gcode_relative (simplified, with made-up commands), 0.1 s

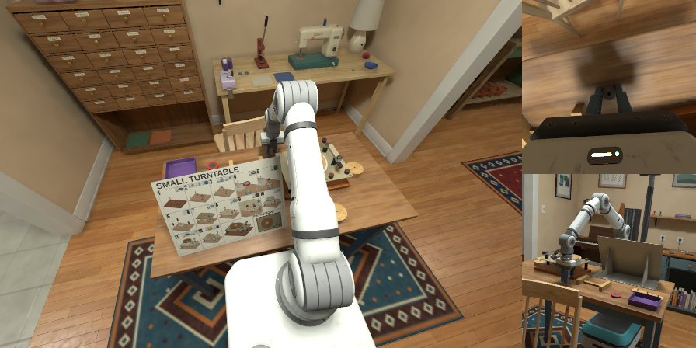R 700 -50 820, 0 0 -100, -7 -100 0, 24. Base. Head -11 51. Camera -2 136 1546, 61 -11 -78, -18 -98 0

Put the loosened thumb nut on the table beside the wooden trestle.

G91 G1 X0.0 Y-0.8 Z-1.4 A0.0 B0.0 C0.0 S14.2
